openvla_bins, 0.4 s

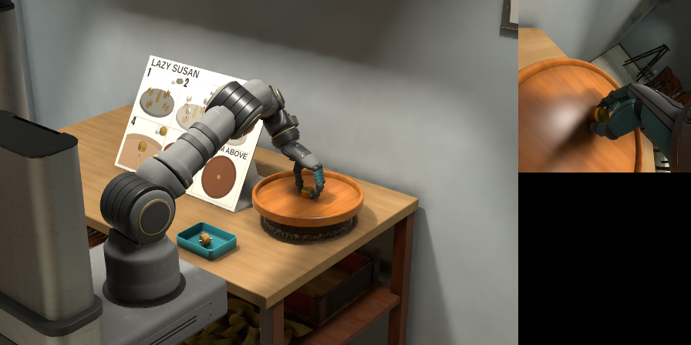R 110 41 1928, 2 91 41, 75 26 -61, 23, tips 13 21 104, 21 57 106, 5 57 105. Base. Camera 917, -1 -91 -42

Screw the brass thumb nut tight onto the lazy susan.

128 128 128 128 129 128 94 126 102 137 130 144 132 128 143 134 128 128 128
